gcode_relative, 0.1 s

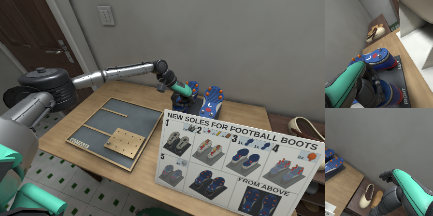R 481 -335 551, 0 0 -100, 100 0 0, 96, tips 15 -12 123, 21 106 124, 4 106 125, -13 107 122, -28 104 102. L 558 101 133, 0 -1 -100, -28 96 -1, 5, tips 17 -32 106, 18 -60 108, 6 -44 65, -10 -41 58, -21 -40 53. Base. Head 20 39. Camera 128 29 555, 66 27 -71, 34 -94 -4

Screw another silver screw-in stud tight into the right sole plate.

T2 G91 G1 X0.3 Y-0.1 Z0.0 A0.2 B0.1 C4.4 S8.0
T2 M100 (thumb) -0.1 1.0 0.6
T2 M100 (index) -0.6 -2.3 0.0
